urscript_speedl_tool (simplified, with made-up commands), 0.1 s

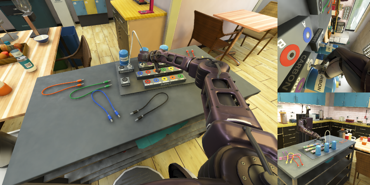R 24 428 645, -1 61 79, -100 -7 4, 2, tips 12 29 104, 14 50 105, 5 38 53, -9 36 47, -18 35 43. Base. Head -20 50. Camera 506, 0 77 64, 100 0 0

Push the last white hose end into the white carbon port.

speedl(in_tool([0.006, 0.004, 0.004, 0.00, 0.06, 0.00]), a=5)
rq_move(253)
set_thumb([0.000, 0.000, 0.000])
set_index([0.000, 0.000, 0.000])
set_middle([0.000, 0.000, 0.000])
set_ring([0.000, 0.000, 0.000])
set_little([0.000, 0.000, 0.000])
set_base([0.000, 0.000, 0.00])
set_head([0.00, 0.00])
